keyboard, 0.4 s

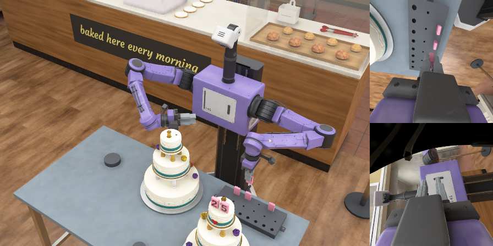R 48 1133 1471, 100 -1 9, 1 100 0, 22. L 302 1287 1241, 0 100 -1, 55 0 84, 11. Base. Camera 2202, 0 62 79, 100 -1 0

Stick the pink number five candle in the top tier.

L> a69 r60 w23 x11
